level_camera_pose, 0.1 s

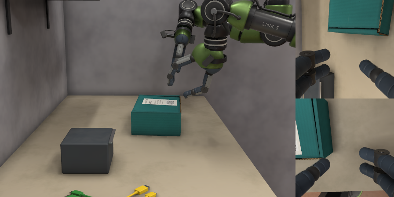R 106 197 1341, -21 97 -16, 6 17 98, 39, tips 0 -29 146, 12 28 147, -12 27 146. L 92 198 987, -61 74 27, 76 65 -6, 39, tips 0 29 145, 12 -28 146, -12 -27 146. Base. Camera 363, 0 23 97, 100 0 0
R527549585479597484506517598039t500500500i500500500m500500500 L523549497439574527576565494039t500500500i500500500m500500500 B500500500

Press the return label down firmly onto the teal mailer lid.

R528548592475595484507519598040t500501500 L523550497439574527576565494039
